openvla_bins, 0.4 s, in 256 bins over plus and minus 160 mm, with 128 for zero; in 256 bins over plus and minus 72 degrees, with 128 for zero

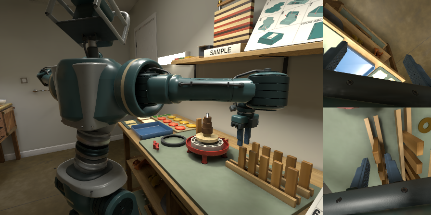R 348 148 725, 2 98 19, 90 -11 43, 30. L -378 -99 1064, 2 98 20, -82 -9 56, 110. Base. Camera 461, -2 -98 -20

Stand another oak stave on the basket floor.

129 150 132 128 128 128 0 128 128 128 128 128 128 255 128 128 128
